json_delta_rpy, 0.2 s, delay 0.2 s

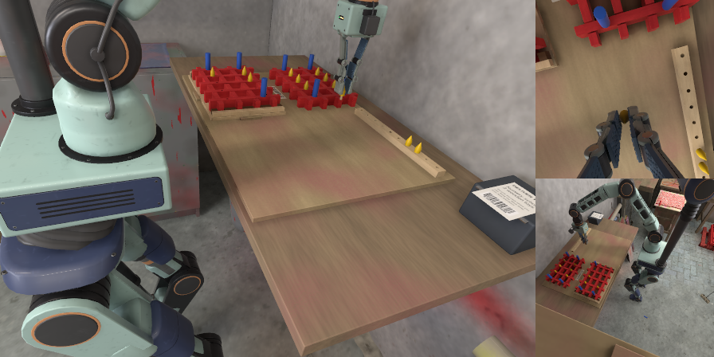R 559 156 990, 1 -1 -100, 100 0 1, 13. Base. Camera 64 -506 1273, 35 73 -59, 93 -36 10

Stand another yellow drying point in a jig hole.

{"arm": {"position": {"x": -31.6, "y": 30.1, "z": 4.1}, "grip": 0.00}}
